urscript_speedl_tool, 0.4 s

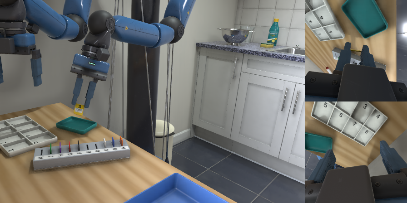R -354 190 680, 0 100 0, -100 0 0, 94. L -185 242 672, -21 92 -34, 93 30 23, 23. Camera 332, 2 32 95, 100 -5 0

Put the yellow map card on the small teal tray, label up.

speedl(in_tool([0.000, 0.000, 0.000, 0.00, 0.00, 0.00]), a=5) # right
rq_move(0) # right
speedl(in_tool([0.054, -0.004, 0.010, 0.00, -0.15, 0.69]), a=5) # left
rq_move(207) # left
